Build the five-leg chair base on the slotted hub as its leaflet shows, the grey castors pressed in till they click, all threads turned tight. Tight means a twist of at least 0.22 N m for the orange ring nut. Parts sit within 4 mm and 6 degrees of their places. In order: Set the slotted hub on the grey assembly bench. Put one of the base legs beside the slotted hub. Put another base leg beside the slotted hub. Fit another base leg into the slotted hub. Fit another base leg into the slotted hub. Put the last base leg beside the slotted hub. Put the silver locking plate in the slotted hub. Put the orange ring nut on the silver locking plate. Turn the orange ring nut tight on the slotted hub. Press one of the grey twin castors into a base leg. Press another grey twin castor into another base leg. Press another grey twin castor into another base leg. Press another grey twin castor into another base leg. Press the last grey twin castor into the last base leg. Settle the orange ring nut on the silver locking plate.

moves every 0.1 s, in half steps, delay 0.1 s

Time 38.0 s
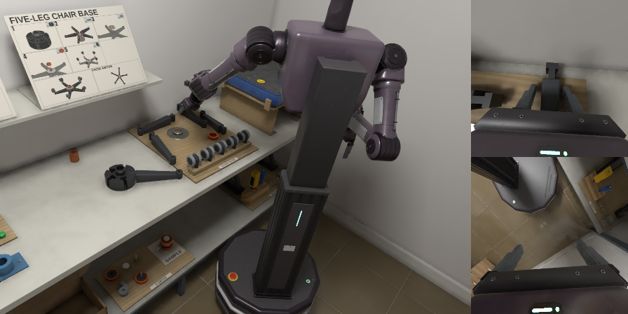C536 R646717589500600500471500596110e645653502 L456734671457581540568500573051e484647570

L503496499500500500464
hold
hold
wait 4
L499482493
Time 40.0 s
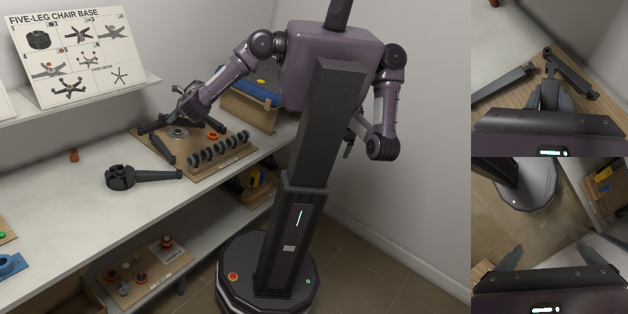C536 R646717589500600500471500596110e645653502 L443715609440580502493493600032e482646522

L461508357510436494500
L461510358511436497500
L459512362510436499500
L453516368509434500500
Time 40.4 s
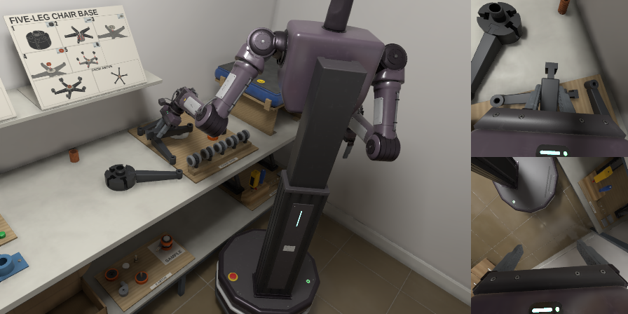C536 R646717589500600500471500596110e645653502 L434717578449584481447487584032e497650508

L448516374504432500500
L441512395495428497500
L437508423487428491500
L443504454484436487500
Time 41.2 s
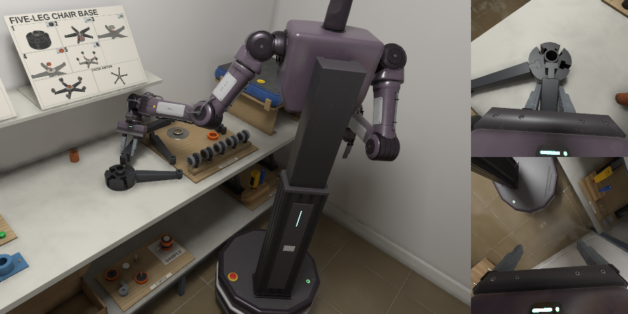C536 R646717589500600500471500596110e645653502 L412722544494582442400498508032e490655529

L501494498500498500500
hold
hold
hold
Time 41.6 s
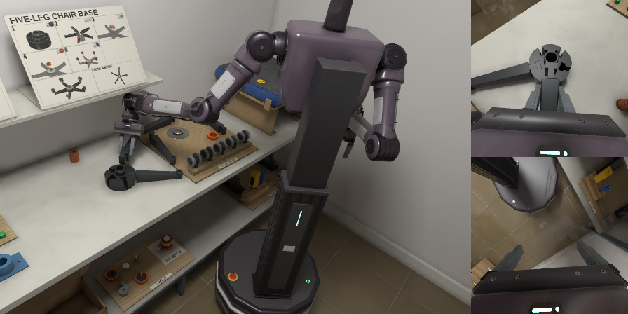C536 R646717589500600500471500596110e645653502 L411721544498581441400500504032e488654531

hold
L502498501
L502498501
L500498500
hold
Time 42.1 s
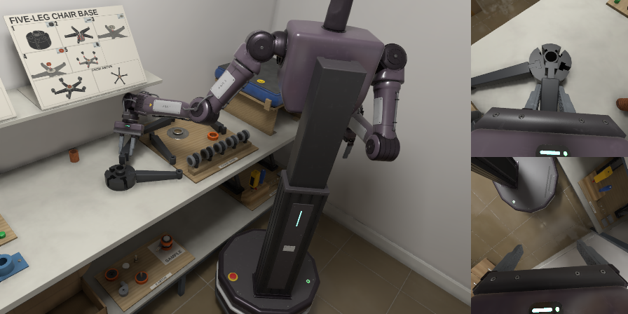C536 R646717589500600500471500596110e645653502 L411722544497581441400500504032e488654532

hold
hold
L503496499
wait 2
L504502497
L504508497500498500500
L503510499
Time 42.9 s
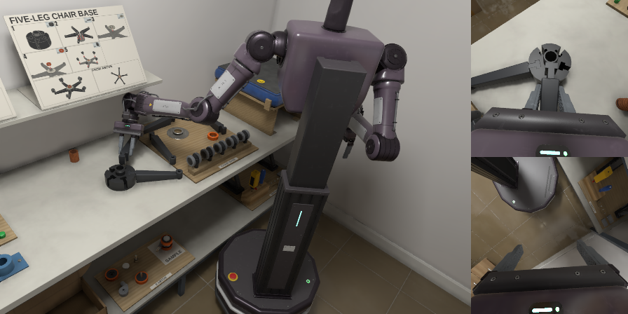C536 R646717589500600500471500596110e645653502 L411722544497581442400500504032e488654532

L501508498
L502510496
L501510494
L502512496
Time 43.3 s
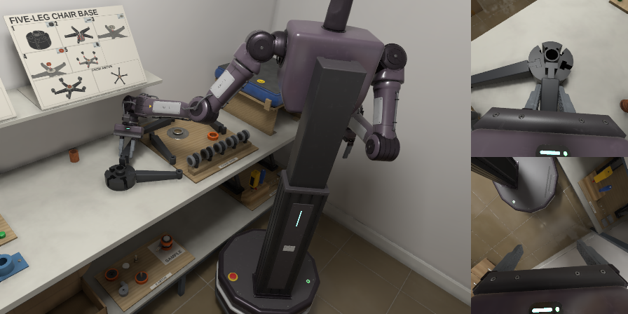C536 R646717589500600500471500596110e645653502 L411725543498581441400500504032e487654533

L502512496
L501506498
hold
hold
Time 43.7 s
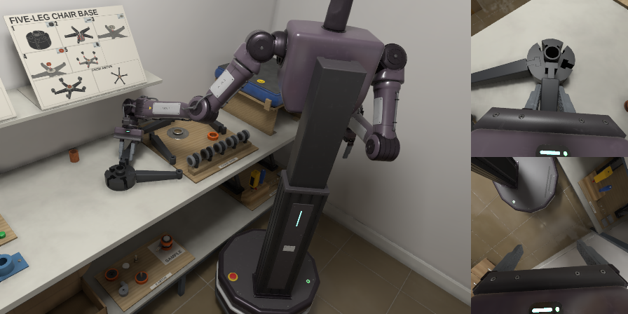C536 R646717589500600500471500596110e645653502 L411728543498581441400500504032e487654534

hold
hold
L504498497
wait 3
L501516498
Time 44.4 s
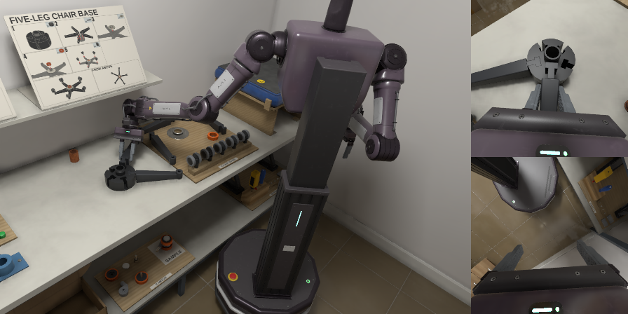C536 R646717589500600500471500596110e645653502 L411728543498581441400500504032e487654533

L503534499
L503536499
L503530499502500501516
L503516499
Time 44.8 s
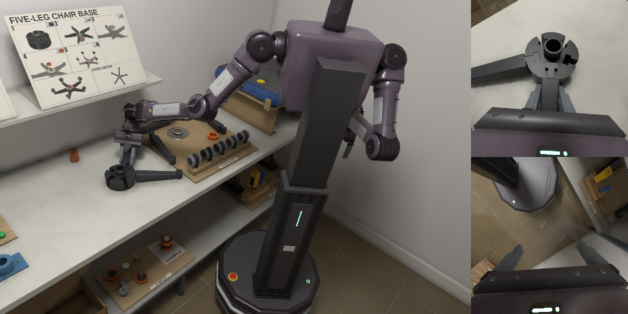C536 R646717589500600500471500596110e645653502 L411734543498581441400500504032e486653536

hold
L501498498
hold
hold
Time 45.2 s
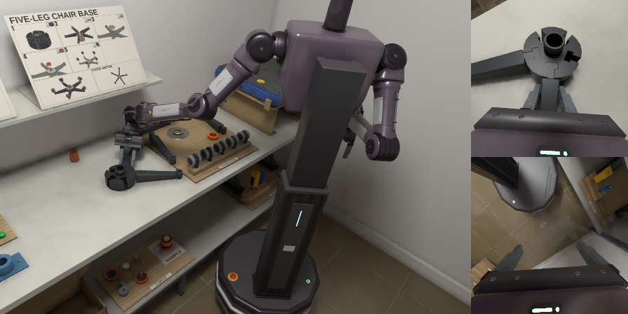C536 R646717589500600500471500596110e645653502 L411736543498581441400500504044e485653537

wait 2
L503498499500500500460
L503498499500500500460
L503498499500500500460
hold
L501498498500500500460
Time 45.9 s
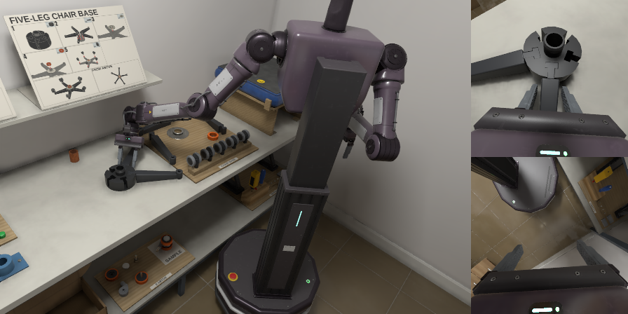C536 R646717589500600500471500596110e645653502 L411736543498581441400500504043e485653537

L501498498500500500490
L505498496500504500490
L508498489500512500490
L514498483500518500500
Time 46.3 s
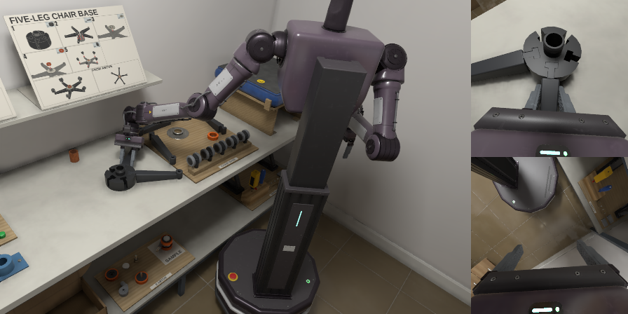C536 R646717589500600500471500596110e645653502 L411736543497581441400500505032e486653537

L520498476500522500500
L520498472500524500500
L520498472500524500500
L520498472500524500500
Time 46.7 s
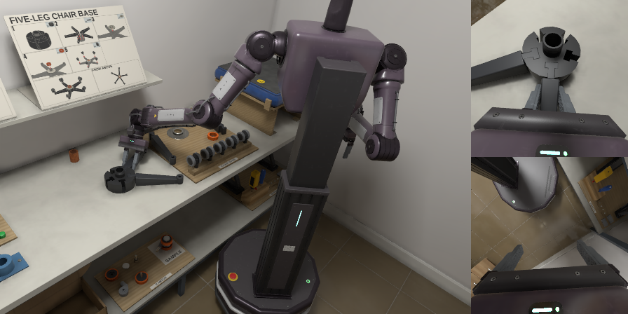C536 R646717589500600500471500596110e645653502 L414736539488581442402500521032e492655527

L518498471500524500500
L517498473501522498500
L514498478501518498500
L509498484500512500516
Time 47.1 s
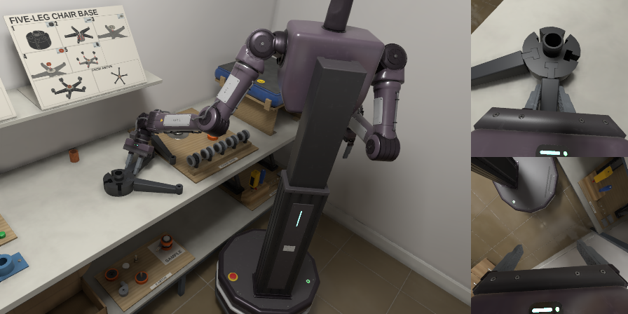C536 R646717589500600500471500596110e645653502 L418736533478581446408500538032e498655516

hold
hold
hold
hold
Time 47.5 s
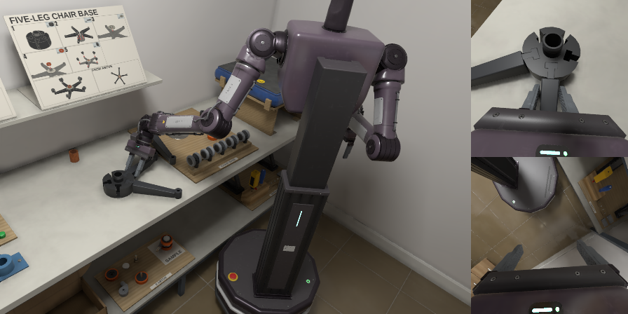C536 R646717589500600500471500596110e645653502 L419736531475581447410500543047e499654512

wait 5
L502498501
hold
L500498500
hold
hold
L502482501
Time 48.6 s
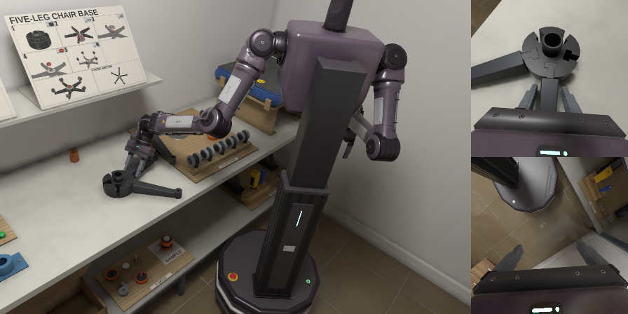C536 R646717589500600500471500596110e645653502 L419736531475581447410500543048e499654513

L504464502500500500506
L510456507503498499500
L517456518505494498500
L540466549511486497500
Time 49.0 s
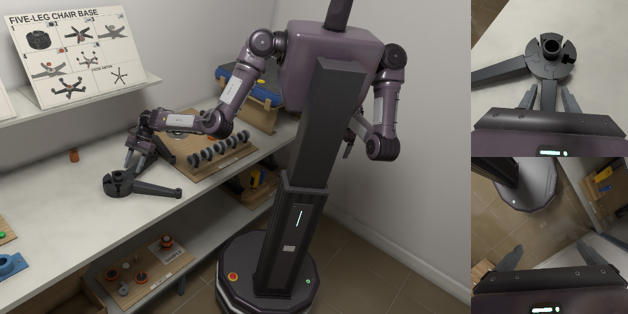C536 R646717589500600500471500596110e645653502 L419730532476582448409500542048e501654511

L561476576516480495500
L577484598522474494500
L585488607526470494500
L590492612528470495500
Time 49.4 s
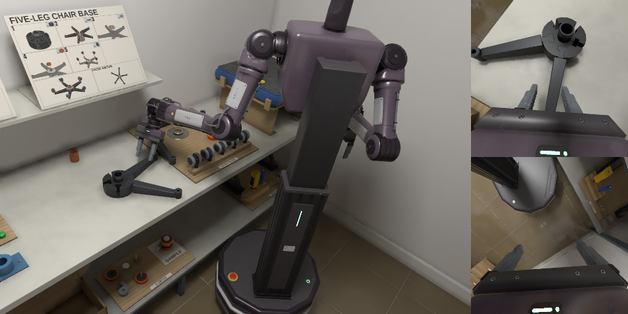C536 R646717589500600500471500596110e645653502 L431724548486588455404499529054e510661519

L590494612527470496500
L589496614529468497500
L587496613530468500500
L587494613529470502500
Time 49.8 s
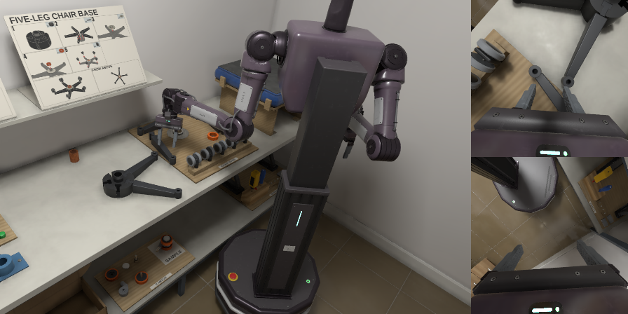C536 R646717589500600500471500596110e646653502 L451723573497596474400498505054e522666530

L587494613529470502500
L586494610529468502500
L584492609529468504500
L584490609528468506500
